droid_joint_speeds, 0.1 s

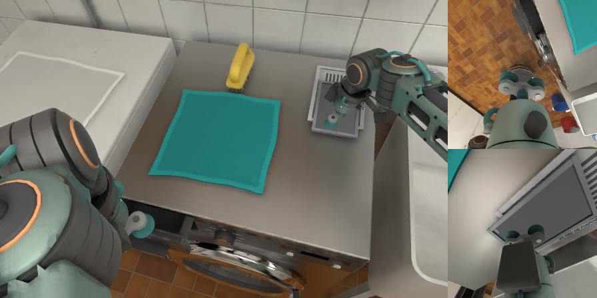R joints 108 14 -4 37 -10 -62 -26, 756 -395 859, 16 5 -99, 35 -94 1, 40. L joints 145 -7 13 63 11 -82 3, 622 127 1114, 0 0 -100, 0 -100 0, 40. Torso joints 549. Camera 441 45 1499, 50 -20 -84, -48 -87 -8

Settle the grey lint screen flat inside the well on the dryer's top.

[0.00, 0.30, 0.21, 0.09, -0.21, 0.65, -0.10, 0.00, 0.01, 0.00, 0.00, 0.01, 0.00, 0.00, 0.00, 0.00, 0.000]
